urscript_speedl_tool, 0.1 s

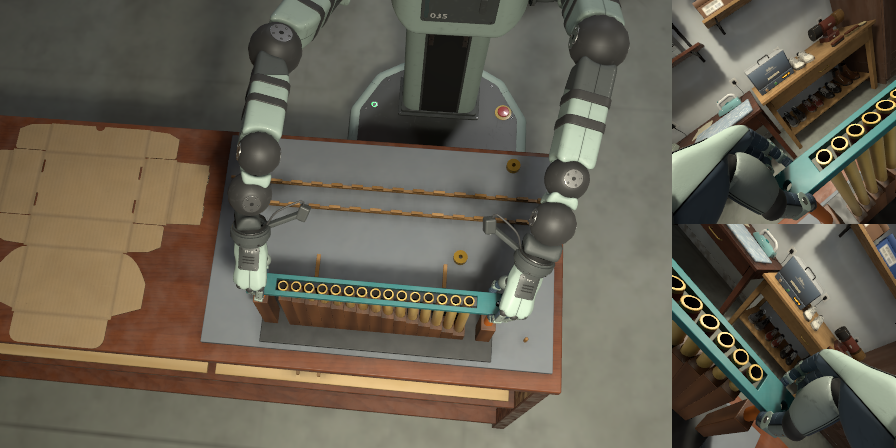R -200 1404 389, 0 100 -2, -13 -2 -99, 22, tips 13 15 105, 12 60 105, 6 38 52, -8 36 47. L 196 1400 341, -31 95 0, 13 4 99, 25, tips 13 -8 105, 13 -54 106, 6 -37 55, -8 -35 49. Base. Camera 1664, -5 94 33, 100 5 0

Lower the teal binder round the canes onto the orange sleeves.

speedl(in_tool([-0.002, -0.002, 0.025, -0.03, -0.02, -0.01]), a=5) # right
rq_move(234) # right
set_thumb([0.000, 0.000, 0.000]) # right
set_index([0.000, 0.000, 0.000]) # right
set_middle([0.000, 0.000, 0.000]) # right
set_ring([0.000, 0.000, 0.000]) # right
speedl(in_tool([-0.006, 0.002, 0.022, 0.02, 0.02, 0.00]), a=5) # left
rq_move(224) # left
set_thumb([0.000, 0.000, 0.000]) # left
set_index([0.000, 0.000, 0.000]) # left
set_middle([0.000, 0.000, 0.000]) # left
set_ring([0.000, 0.000, 0.000]) # left
set_base([0.000, 0.000, 0.00])
